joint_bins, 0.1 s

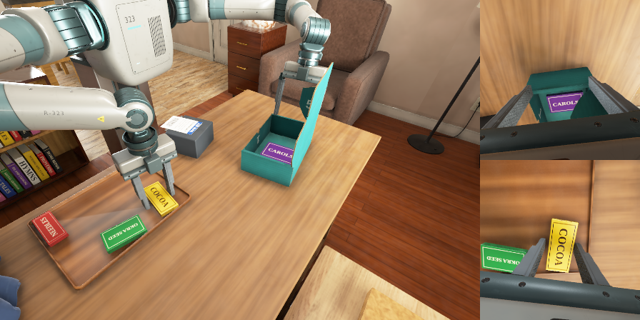R joints 106 68 -121 128 85 -73 78, 450 -366 17, 0 0 -100, 33 94 0, 61. L joints 90 33 -91 93 98 -76 -28, 649 98 88, 1 -27 -96, 100 5 0, 118. Torso joints 565. Base. Camera 839 -641 522, -36 67 -66, 87 49 2

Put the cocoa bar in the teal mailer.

128 128 128 128 128 128 128 115 128 128 128 128 128 128 128 236 128 128 128 128
